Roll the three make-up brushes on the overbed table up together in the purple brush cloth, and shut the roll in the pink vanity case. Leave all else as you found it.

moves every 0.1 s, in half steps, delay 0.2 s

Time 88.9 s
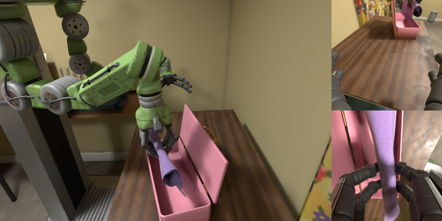C528 R495592358505600502402505478000t518488644i518505644m482508645r482492645e425556384 L508597474520534408402500479126t518588637i518412638m482412638r482588638e424586505

hold
hold
hold
hold
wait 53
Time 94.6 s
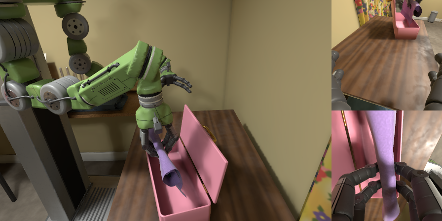C528 R495592358505600501402505478000t518488644i518505644m482508645r482492645e425556384 L508597474520534408402500479126t518588637i518412638m482412638r482588638e424586505

hold
hold
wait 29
R498520499499502502500
R499542497498504503500
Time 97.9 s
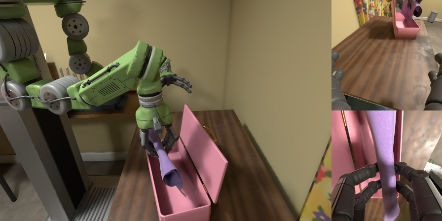C528 R495592358505600501402505478000t518488644i518505644m482508645r482492645e425556384 L508597474520534408402500479126t518588637i518412638m482412638r482588638e424586505

R501560498499504506500
R505564499499504506500
R509558501499504502500
R513546501500502496500
